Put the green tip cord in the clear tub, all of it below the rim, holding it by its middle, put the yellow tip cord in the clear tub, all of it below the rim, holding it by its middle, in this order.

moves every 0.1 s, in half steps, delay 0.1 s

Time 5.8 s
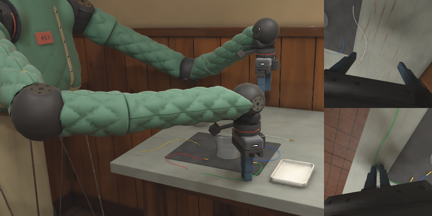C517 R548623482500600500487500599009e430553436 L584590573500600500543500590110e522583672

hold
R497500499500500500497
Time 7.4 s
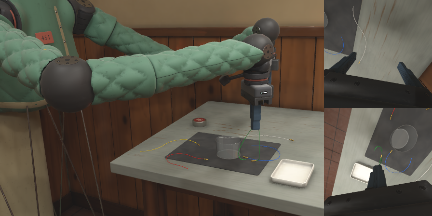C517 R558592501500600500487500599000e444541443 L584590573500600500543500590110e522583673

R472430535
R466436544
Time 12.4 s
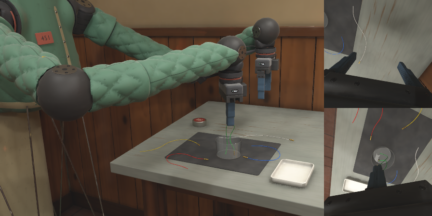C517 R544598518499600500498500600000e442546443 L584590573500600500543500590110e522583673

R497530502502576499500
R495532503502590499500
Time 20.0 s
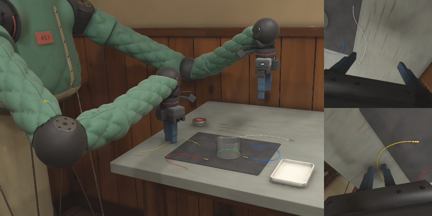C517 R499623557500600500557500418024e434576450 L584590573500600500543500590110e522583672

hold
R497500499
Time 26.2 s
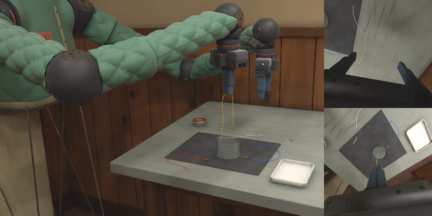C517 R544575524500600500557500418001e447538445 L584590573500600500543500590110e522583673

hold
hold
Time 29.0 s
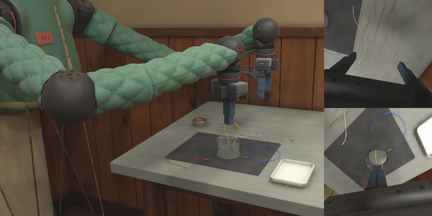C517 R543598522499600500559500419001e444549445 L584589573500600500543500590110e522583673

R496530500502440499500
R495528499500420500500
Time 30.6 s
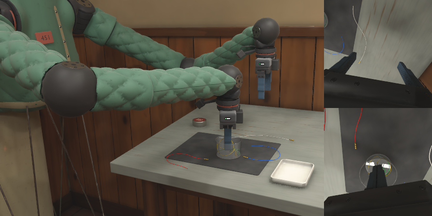C517 R542618522500600500515500599001e444544444 L584590573500600500543500590110e522583673

hold
hold
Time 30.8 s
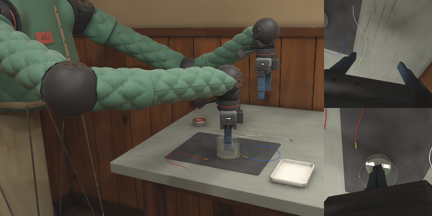C517 R542618522499600500514501599001e444544444 L584590573500600500543500590110e522583673

hold
hold
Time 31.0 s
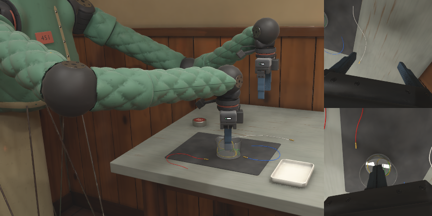C517 R542618522499600500514501599001e444544444 L584590573500600500543500590110e522583673

hold
hold
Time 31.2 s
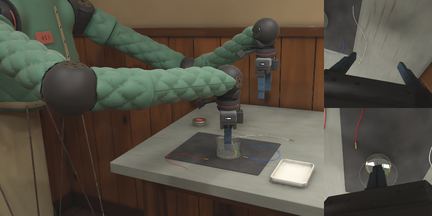C517 R542618522499600500514501599001e444544444 L584590573500600500543500590110e522583673

hold
hold
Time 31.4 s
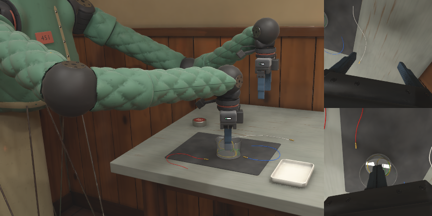C517 R542618522499600500514501599001e444544444 L584590573500600500543500590110e522583673

hold
R497498499502500499517
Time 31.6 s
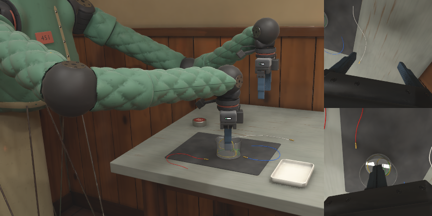C517 R542618522499600500514501599001e444544444 L584590573500600500543500590110e522583673

hold
hold
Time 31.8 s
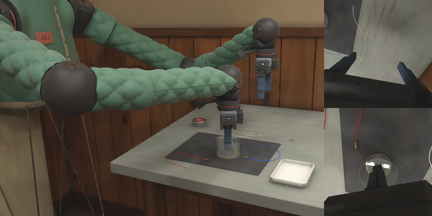C517 R542618522500600500514500599001e444544444 L584590573500600500543500590110e522583673

R497496499
R497492499
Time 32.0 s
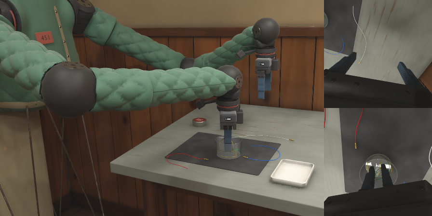C517 R542618522500600500514500599018e444544444 L584590573500600500543500590110e522583673

R497476499
R497456499
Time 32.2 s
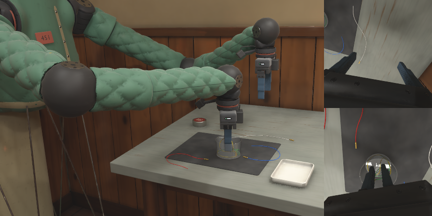C517 R542618522500600500514500599018e444544444 L584590573500600500543500590110e522583673

R503430498
R508416498
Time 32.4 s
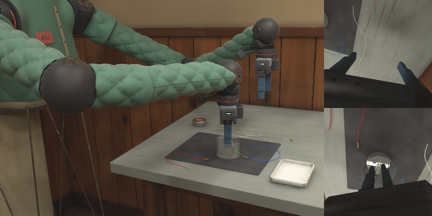C517 R542613522500600500514500599018e444542444 L584590573500600500543500590110e522583673

R514412496
R515422498
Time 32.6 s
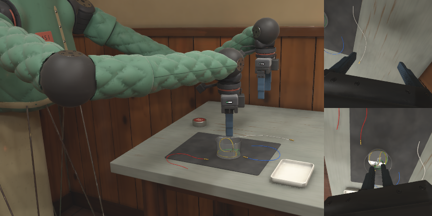C517 R544604522500600500514500599018e445538443 L584589573500600500543500590110e522583673

R515438498
R511458498
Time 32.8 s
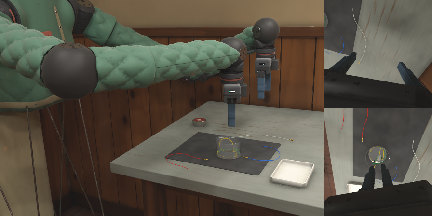C517 R546596522500600500514500599018e446534443 L584590573500600500543500590110e522583673

R502480499
R499490498
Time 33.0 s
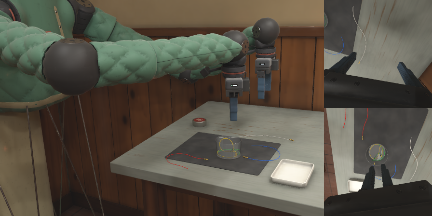C517 R547593522500600500514500599018e447532444 L584590573500600500543500590110e522583672

hold
hold
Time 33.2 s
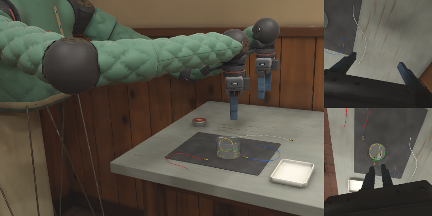C517 R547593522500600500514500599018e447532444 L584590573500600500543500590110e522583672

hold
hold
hold
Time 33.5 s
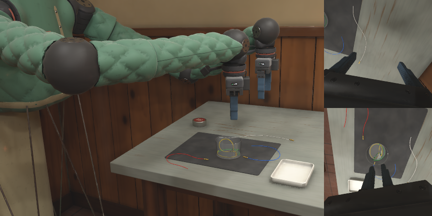C517 R547593522500600500514500599018e447532444 L584590573500600500543500590110e522583673

R477484493500500500540
R454468486500500500540
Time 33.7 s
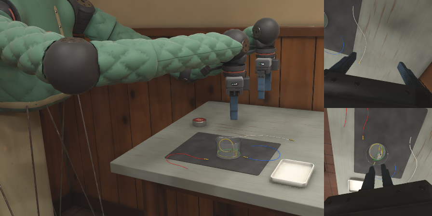C517 R547593522500600500514500599018e447532444 L584590573500600500543500590110e522583673

R430450477500500500540
R415442472500500500540
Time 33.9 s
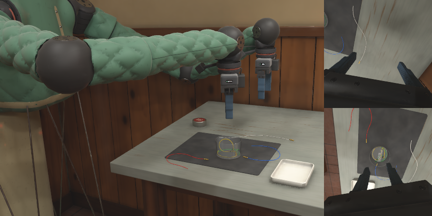C517 R541589520500600500514500599055e444530441 L584590573500600500543500590110e522583672

R411440469500500500540
R420446471500500500539
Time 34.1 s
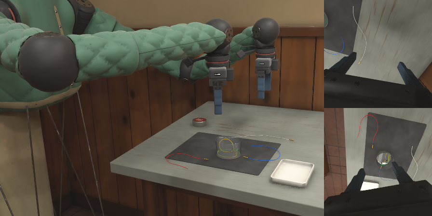C517 R532583516500600500514500599082e438528435 L583589573500600500543500590110e522583673

R438456479
R456468485
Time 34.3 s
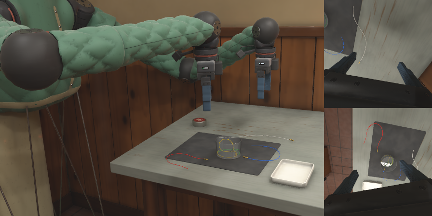C517 R525578514501600500514500599110e432525431 L583589573500600500543500590110e522583673

R477484493
L498498501
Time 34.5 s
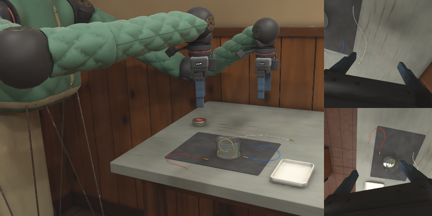C517 R521575512501600500514500599110e428524428 L583589573500600500543500590110e522583673

hold
hold
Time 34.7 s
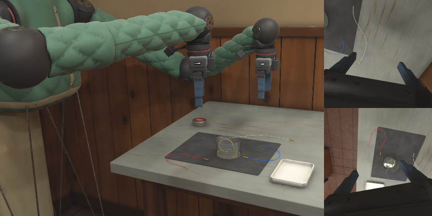C517 R521575512500600500514500599110e427524427 L584590573500600500543500590110e522583672

hold
L497496499
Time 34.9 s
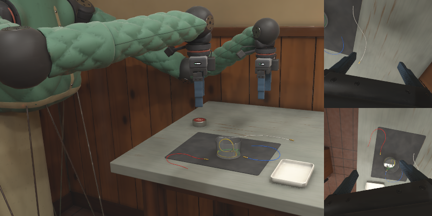C517 R521575512500600500514500599110e427524427 L584590573500600500543500590110e522583673

L497496499
hold
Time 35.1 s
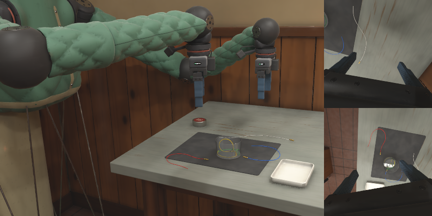C517 R521575512500600500514500599110e427524427 L583590573500600500543500590110e522583673

hold
hold
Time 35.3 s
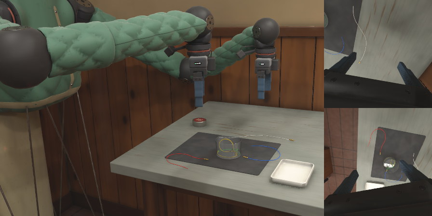C517 R521575512500600500514500599110e427524428 L583590573500600500543500590110e522583672

hold
